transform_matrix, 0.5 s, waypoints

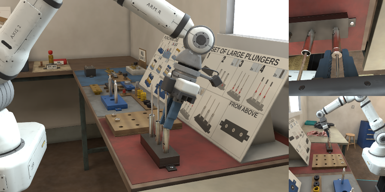R 540 -121 108, -37 -7 -93, 19 -98 0, 19. Camera 403 -899 392, 10 96 -26, 99 -11 -2
matrix: 0.909 0.189 -0.372 0.540 0.176 -0.982 -0.067 -0.121 -0.378 -0.004 -0.926 0.108; gripper: 0.019

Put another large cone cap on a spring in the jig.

matrix: 0.910 0.189 -0.370 0.552 0.176 -0.982 -0.067 -0.118 -0.376 -0.004 -0.927 0.112; gripper: 0.032
